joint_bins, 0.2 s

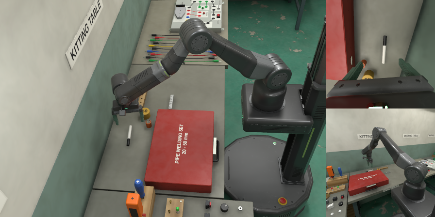R joints -21 59 57 0 64 99, 689 171 95, 0 0 -100, 98 21 0, 105. Torso joints 435. Base. Camera 313 1118 1191, 15 -68 -72, -99 -12 -9

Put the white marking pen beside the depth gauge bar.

126 139 116 130 130 149 244 128 128 128 128
